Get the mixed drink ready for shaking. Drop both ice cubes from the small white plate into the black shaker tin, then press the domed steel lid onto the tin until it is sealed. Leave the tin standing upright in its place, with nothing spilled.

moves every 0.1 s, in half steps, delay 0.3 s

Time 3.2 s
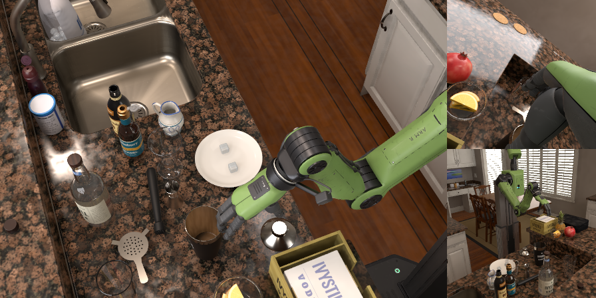C558 R516755369500600500407500463096t515488623i521606624m504606625r487607622e576766397

hold
Rm500498500
Ri498500500m500481499r500489501
Ri496500500m500456485r500458494
Ri495500500m502446462r502437467
Rm502461457r503452448
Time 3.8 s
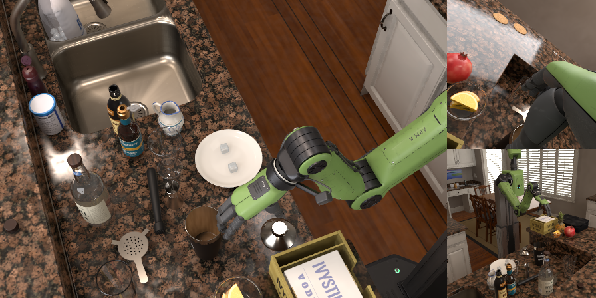C558 R516755369500600500407500463096t515488623i521606624m504604625r487606622e576766397

Ri498500500m502484471
Rr501497481
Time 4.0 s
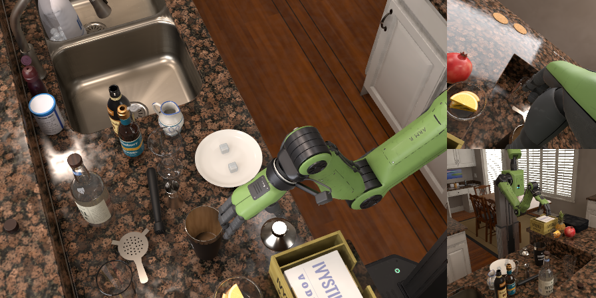C558 R516755369500600500407500463085t515488623i518605624m504570616r487574619e576766397

Rm500499494r500499493
Rt500501500i500499500m500500495r500500495
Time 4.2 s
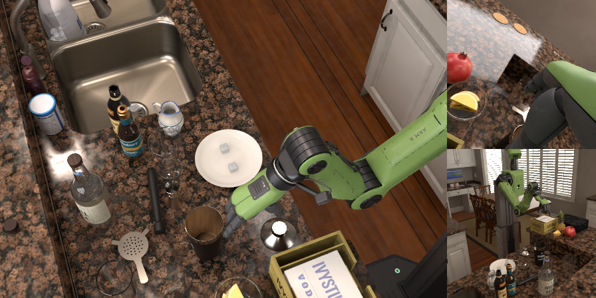C558 R516755369500600500407500463072t515488623i516604624m506545584r490540579e576766397

R496512511498506500500t500509501i500491501r500501497
R489530528496518501500t500514501i500488501
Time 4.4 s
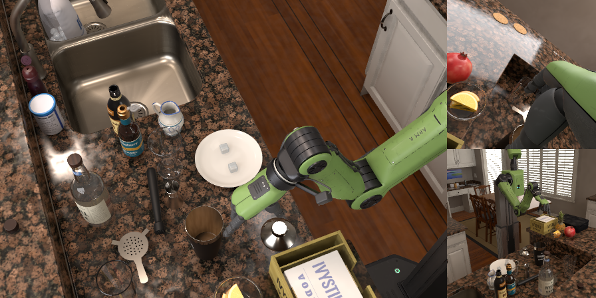C558 R516755369500600500407500463072t515488623i515605624m506543579r490539570e576766397

R482548545493528503500t500515501i500485501
R478556557491532504500t500513500i500486500
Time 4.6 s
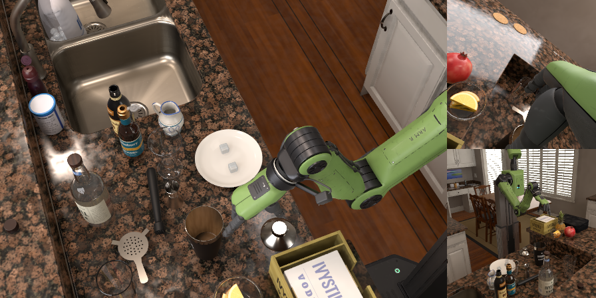C558 R516755369500600500407500463070t515489623i515604624m506543575r490540567e577766398

R479560563491536504500t500513500i500487500
R480564566491536506500t500508500i500493500
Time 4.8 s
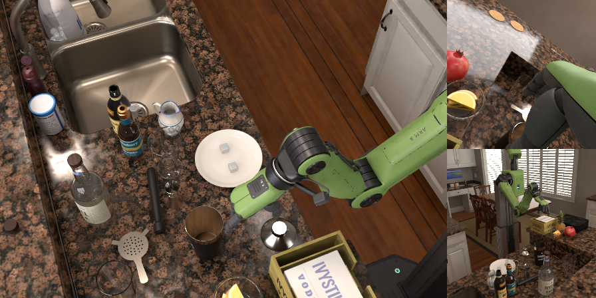C558 R515759372499600498404499471055t515499624i515594625m506543574r490540566e578769402

R480566567491536506500t500512499i500490499m500500499r500500499
R481568572491536506500t500502500i500496500m500500501r500500499
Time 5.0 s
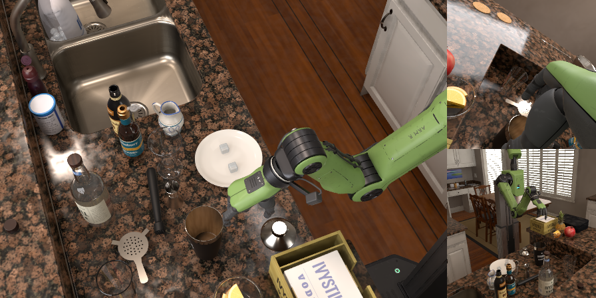C558 R513765378498600495402497483042t515507624i515584625m506543574r490540566e581773409

R482568576491536506500t500502500i500498500m500500501r499500500
R482570578490534508500t501509499i501490499m500500499r500500499
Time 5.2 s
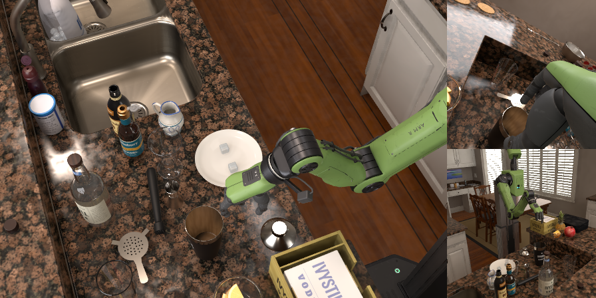C558 R510772385495600493400494496033t515513624i515580625m506543574r490540566e585777417

R483570582490534508500t501523495i502477495m500500497r500500497
R486572587488534508500t500504500i500497500m500500499r501500500
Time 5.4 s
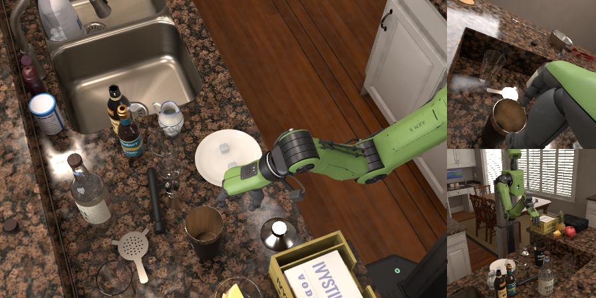C558 R508779392492599490401492509028t515517624i515576625m506543574r490540565e589779424

R488572589488534510500t499491502i499511502m500500502r500500502
R490572592488532510500m500500502
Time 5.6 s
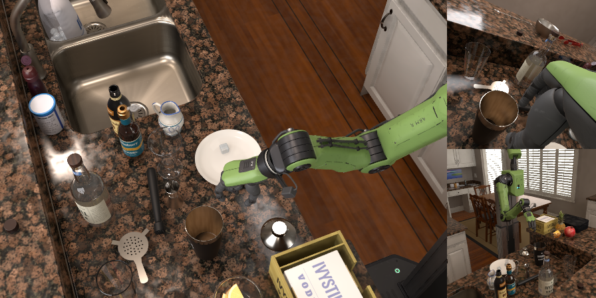C558 R506786400487598488403490521019t516522624i516569624m506543573r490540565e593780433

R492570592488530510500i499507501
R494568592486530508500
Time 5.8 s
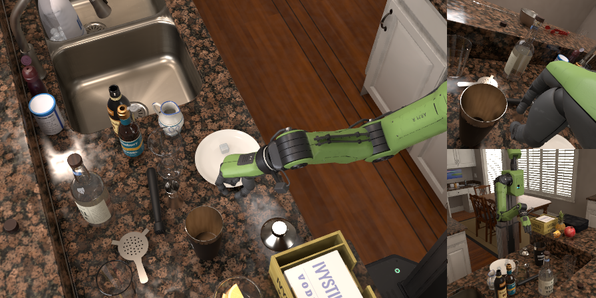C558 R505794409483598486406489533011t516528623i516564624m506543573r490540565e597781441

R497566595486530508500
R499564597484528509500
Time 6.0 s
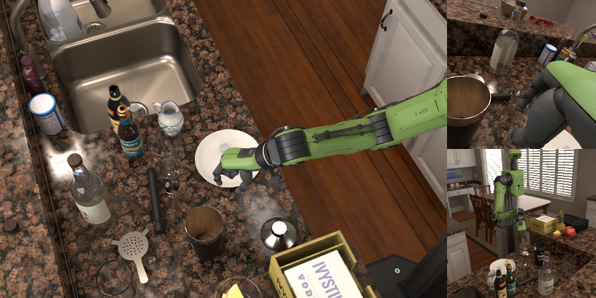C558 R504801418478596484411487544024t515519625i516574625m506543574r490540566e601780448

R501562598484526509500
R505562598484526509500
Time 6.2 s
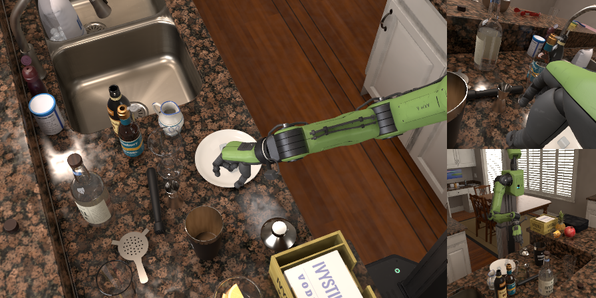C558 R503808427474595481417487554026t515518625i515575626m506543574r490540566e604778455

R506558601482526509500
R510558603482526509500
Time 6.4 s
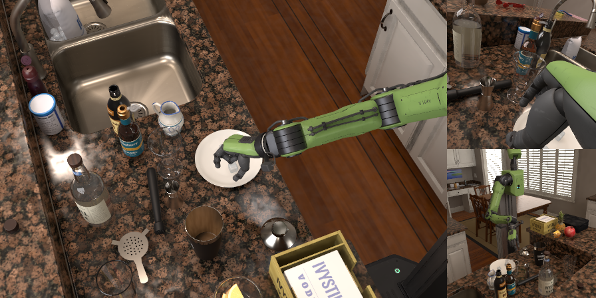C558 R503815437468593479423488562026t515518625i515575626m506543574r490540566e607776461

R512552602482526509500
R515550598480524509500
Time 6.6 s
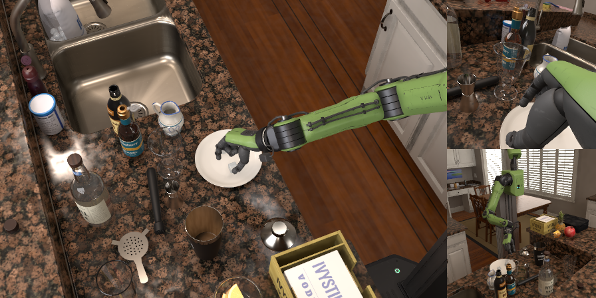C558 R503821446464590477429490570026t515518625i515575626m506543574r490540566e609774465

R514544590482522509500
R514536580484520507500
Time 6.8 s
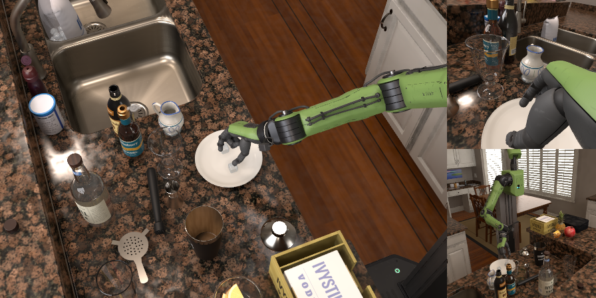C558 R504827457459587474436492576026t515518625i515575626m506543574r490540566e611772469

R511522555489514504500
hold
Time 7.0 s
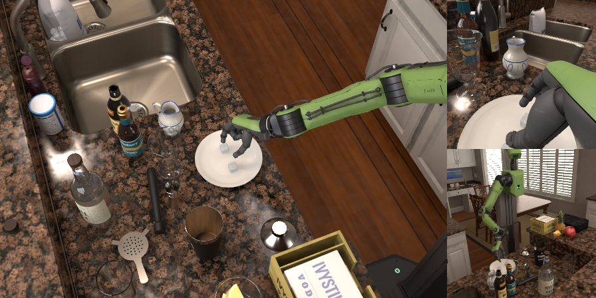C558 R505832466454584472443496582026t515518625i515575626m506543574r490540566e612770472

R499500504500502500500
R498498500
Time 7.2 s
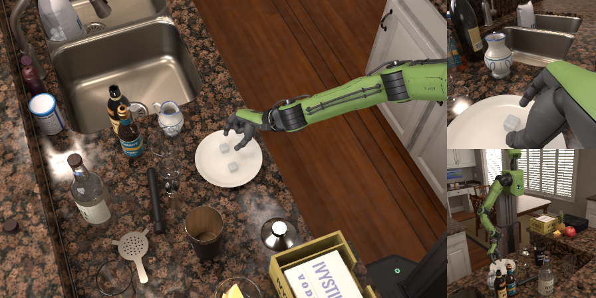C558 R507836474450581470448499586026t515518625i515575626m506543574r490540566e612769473

hold
R492508497
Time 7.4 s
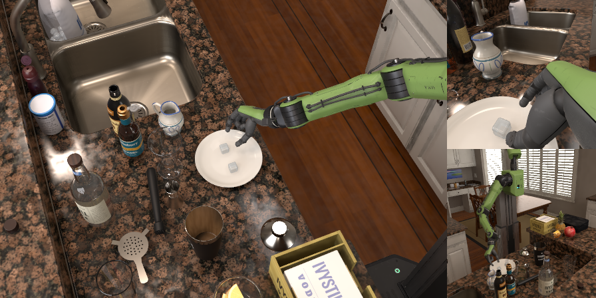C558 R507836476449581470450500586026t515518625i515575626m506543574r490540566e612769473

R484522489500496500500
R477534482500494500500
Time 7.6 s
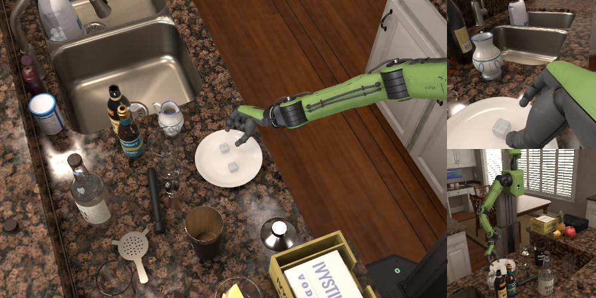C558 R507836476449581470450500587026t515518625i515575626m506543574r490540566e612769473

R473536479500494500500
R475530483500496500500
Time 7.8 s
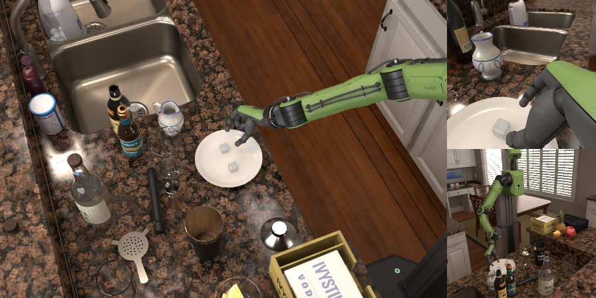C558 R506837475449581470450500586026t515518625i515575626m506543574r490540566e610771470

R482522489500496500500
R489514492
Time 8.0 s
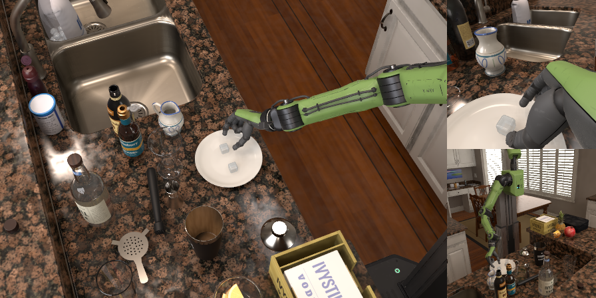C558 R504841473450581469447500585026t515518625i515575626m506543574r490540566e607773466

hold
hold
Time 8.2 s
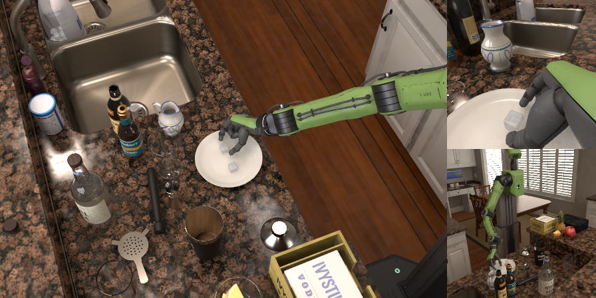C558 R501844471450581468446500584026t515518625i515575626m506543574r490540566e604774462

hold
Rt500503500i500498500
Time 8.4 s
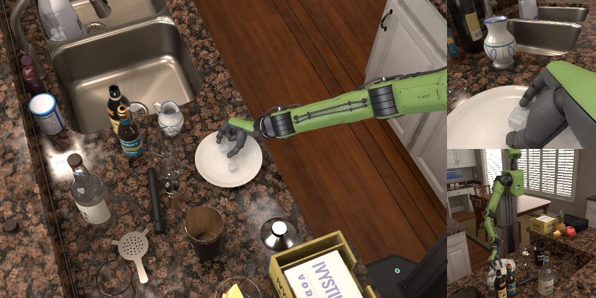C558 R500845471451581468445500584026t515518625i515575626m506543574r490540566e603774461

Rt500511500i500490500
Rt500513500i500487500
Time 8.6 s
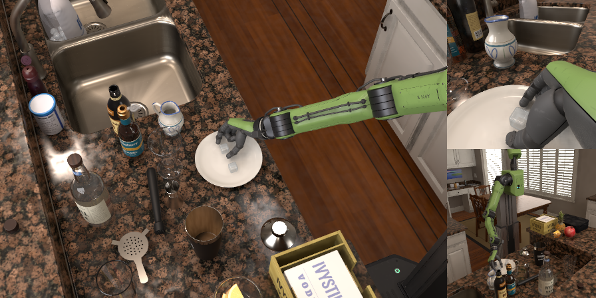C558 R500845471451581468446500584026t515518625i515575626m506543574r490540566e603774461

Rt500506500i500492500
Rt500506498i500494498m500500499r500500499
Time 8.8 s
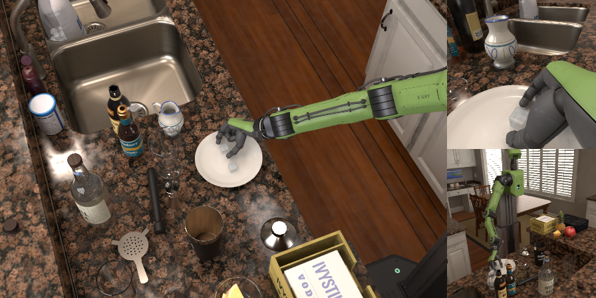C558 R500845471451581468446500584021t515522625i515572626m506543574r490540566e603774461

Rt501511497i502489497m500500497r500500497
Rt501516495i502486495
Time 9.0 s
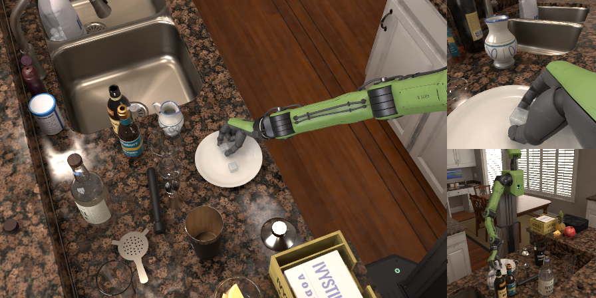C558 R500845471451581468446500584011t515528625i515565626m506543574r490540566e603774461

R500498500i502487496m500500497r500500497
R500494500i502487496m500500497r500500497
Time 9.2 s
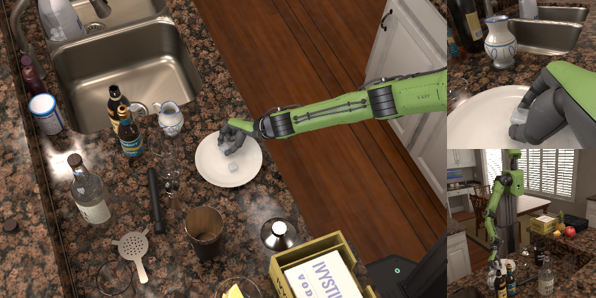C558 R500845471451581468446500584010t515529624i515564625m506543573r490540565e603774461

R500482500500502500500m500500497r500500497
R500464498500504500500m500500497r500500497
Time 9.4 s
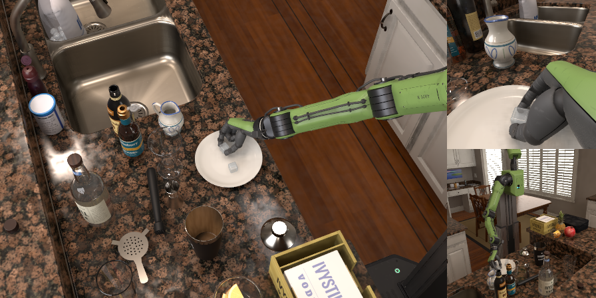C558 R500845471451581468446500584009t515530624i515564625m506543571r490540563e603774461

R499438492500508500500
R499412484500512500500m500500497r500501497
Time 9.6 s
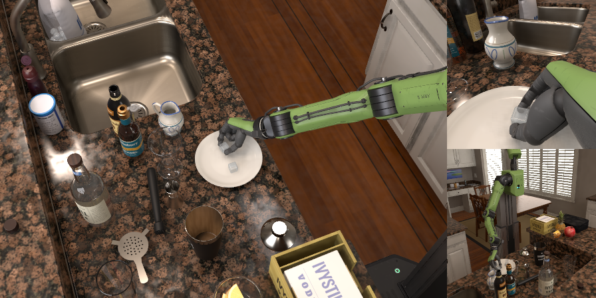C558 R500844471450581468446500584009t515530624i516564625m506544569r490540561e604774462

R499396471502512500500
R497392463504512501500t502513496m500500497r500501498
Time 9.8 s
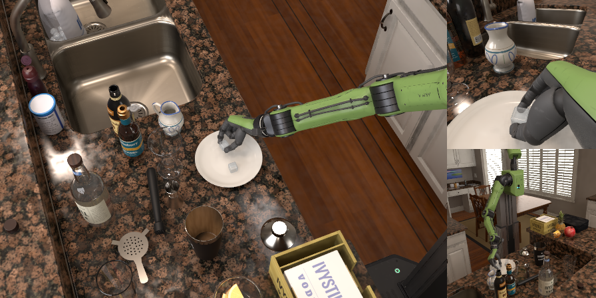C558 R500838471450581470448500586009t515530624i516564625m506544567r490540559e606773465

R496394457506510499500
R492394452506508499500m500501498r500501499
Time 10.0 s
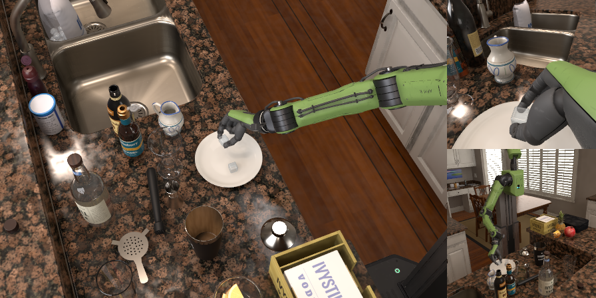C558 R500828468448581473452499588009t515530624i516564625m506544566r490541557e608770470

R490402441506502501500
R488412429506492501500
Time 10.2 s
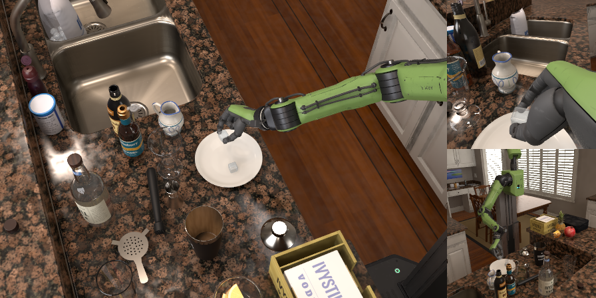C558 R499817464447582476456497590009t515530624i516564625m506544564r490542557e607768472

R487432414506480501500
R485456404506470501500
